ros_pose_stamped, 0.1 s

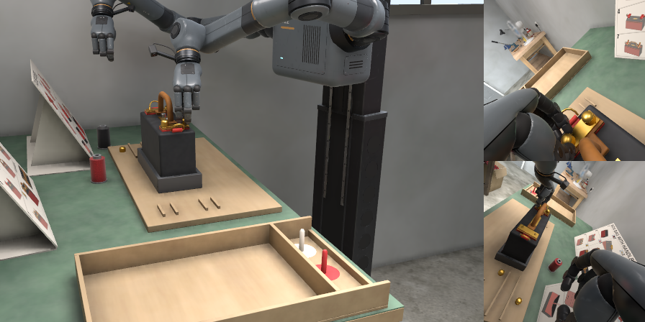R 560 -384 285, 0 0 -100, 50 87 0, 9, tips 17 29 107, 25 64 109, 6 44 75, -13 40 67. L 555 40 194, 1 0 -100, -48 -88 0, 10, tips 17 -35 122, 25 -63 124, 6 -61 124, -13 -40 63. Base. Camera 1215 1166 519, -57 -76 -32, -80 60 1
right_pose: {position: {x: 0.5599, y: -0.3843, z: 0.2846}, orientation: {x: -0.258, y: -0.966, z: 0.001, w: 0.001}}
right_gripper: {position: 0.0087}
right_thumb: {thumb_x: 0.0174, thumb_y: 0.0287, thumb_z: 0.1074}
right_index: {index_x: 0.0255, index_y: 0.0639, index_z: 0.1091}
right_middle: {middle_x: 0.0056, middle_y: 0.0439, middle_z: 0.0749}
right_ring: {ring_x: -0.0131, ring_y: 0.0403, ring_z: 0.0669}
left_pose: {position: {x: 0.5552, y: 0.0397, z: 0.1942}, orientation: {x: 0.968, y: -0.250, z: 0.004, w: 0.001}}
left_gripper: {position: 0.0101}
left_thumb: {thumb_x: 0.0169, thumb_y: -0.0350, thumb_z: 0.1223}
left_index: {index_x: 0.0249, index_y: -0.0626, index_z: 0.1243}
left_middle: {middle_x: 0.0056, middle_y: -0.0607, middle_z: 0.1237}
left_ring: {ring_x: -0.0132, ring_y: -0.0403, ring_z: 0.0629}
base: {forward: 0.0000, left: 0.0000, turn_left: 0.000}

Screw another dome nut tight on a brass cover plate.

right_pose: {position: {x: 0.5594, y: -0.3832, z: 0.2852}, orientation: {x: -0.258, y: -0.966, z: 0.002, w: 0.001}}
right_thumb: {thumb_x: 0.0174, thumb_y: 0.0282, thumb_z: 0.1080}
right_index: {index_x: 0.0254, index_y: 0.0640, index_z: 0.1091}
right_middle: {middle_x: 0.0056, middle_y: 0.0441, middle_z: 0.0751}
right_ring: {ring_x: -0.0131, ring_y: 0.0403, ring_z: 0.0670}
left_pose: {position: {x: 0.5552, y: 0.0407, z: 0.1948}, orientation: {x: 0.879, y: -0.476, z: 0.004, w: 0.002}}
left_gripper: {position: 0.0000}
left_thumb: {thumb_x: 0.0189, thumb_y: -0.0505, thumb_z: 0.1169}
left_index: {index_x: 0.0239, index_y: -0.0534, index_z: 0.1213}
left_middle: {middle_x: 0.0056, middle_y: -0.0529, middle_z: 0.1202}
left_ring: {ring_x: -0.0132, ring_y: -0.0403, ring_z: 0.0601}
